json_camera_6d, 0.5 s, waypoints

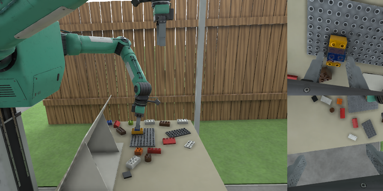R 64 -199 711, 3 96 29, 0 -29 96, 110. L -32 164 1057, -13 95 29, -3 29 -96, 41. Base. Camera 521, -4 -96 -29
{"right": {"position": [0.064, -0.199, 0.711], "rotation": [-0.999, 0.033, 0.007, -0.003, -0.288, 0.958], "gripper": 0.110}, "left": {"position": [-0.032, 0.164, 1.057], "rotation": [0.990, 0.138, 0.009, -0.031, 0.287, -0.957], "gripper": 0.041}, "base": [0.000, 0.000, 0.000]}

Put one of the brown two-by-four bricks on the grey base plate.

{"right": {"position": [0.064, -0.199, 0.710], "rotation": [-0.999, 0.033, 0.007, -0.003, -0.289, 0.957], "gripper": 0.110}, "left": {"position": [0.022, 0.133, 1.088], "rotation": [0.990, 0.108, -0.090, -0.118, 0.289, -0.950], "gripper": 0.041}, "base": [0.000, 0.000, 0.000]}
